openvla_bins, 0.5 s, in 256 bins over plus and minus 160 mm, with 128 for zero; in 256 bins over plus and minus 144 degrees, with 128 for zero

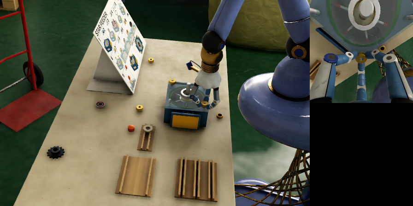R 178 2 1453, -4 79 62, 98 -10 19, 20, tips 0 -18 144, 15 9 144, -15 9 144. Base. Camera 980, 4 -79 -61

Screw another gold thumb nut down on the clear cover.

128 128 128 126 161 154 8 128 128 128 128 128 128 128 128 128 128 128 128
